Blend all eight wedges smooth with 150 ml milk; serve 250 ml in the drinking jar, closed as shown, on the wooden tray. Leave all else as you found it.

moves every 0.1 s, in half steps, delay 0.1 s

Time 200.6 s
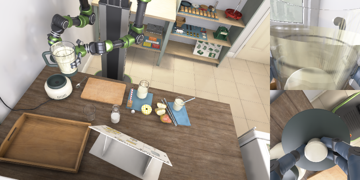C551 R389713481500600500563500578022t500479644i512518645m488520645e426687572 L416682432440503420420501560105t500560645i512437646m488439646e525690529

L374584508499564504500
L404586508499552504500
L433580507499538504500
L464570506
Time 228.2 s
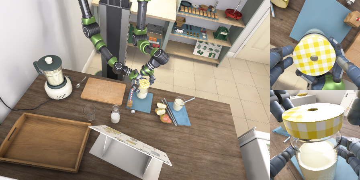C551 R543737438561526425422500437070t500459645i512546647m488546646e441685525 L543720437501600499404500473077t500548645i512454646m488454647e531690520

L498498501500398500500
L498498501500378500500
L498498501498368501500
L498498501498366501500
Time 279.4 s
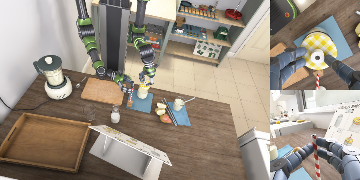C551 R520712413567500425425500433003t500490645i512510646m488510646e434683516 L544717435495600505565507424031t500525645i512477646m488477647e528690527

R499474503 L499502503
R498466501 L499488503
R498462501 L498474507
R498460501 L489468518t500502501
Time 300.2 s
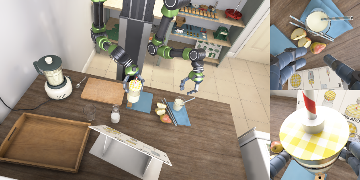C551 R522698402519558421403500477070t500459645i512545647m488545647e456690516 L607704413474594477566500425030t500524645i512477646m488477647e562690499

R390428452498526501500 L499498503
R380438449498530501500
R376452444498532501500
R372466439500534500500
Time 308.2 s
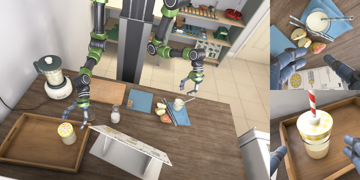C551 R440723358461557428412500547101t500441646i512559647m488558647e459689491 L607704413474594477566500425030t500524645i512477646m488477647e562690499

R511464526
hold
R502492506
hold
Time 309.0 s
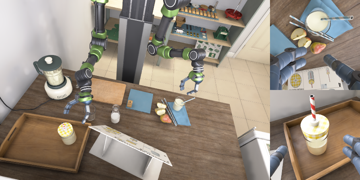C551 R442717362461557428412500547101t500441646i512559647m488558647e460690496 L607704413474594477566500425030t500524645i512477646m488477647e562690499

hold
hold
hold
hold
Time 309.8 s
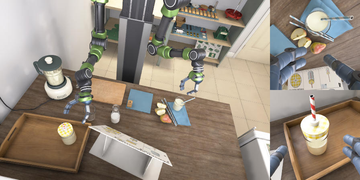C551 R442717362461557428412500547101t500441646i512559647m488558647e460690496 L607704413474594477566500425030t500524645i512477646m488477647e562690499

hold
hold
hold
hold
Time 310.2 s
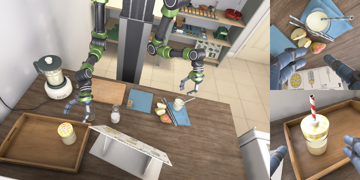C551 R442717362461557428412500547101t500441646i512559647m488558647e460690496 L607704413474594477566500425030t500524645i512477646m488477647e562690499

done
